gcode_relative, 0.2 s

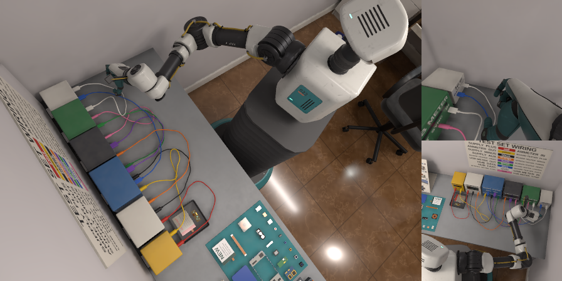R 390 -601 138, 38 -17 -91, -42 -91 0, 32, tips 16 15 108, 16 79 109, 6 43 74, -10 40 66, -21 39 60. Base. Camera 661 -114 1118, -34 -5 -94, -61 77 18

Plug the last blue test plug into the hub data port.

M2
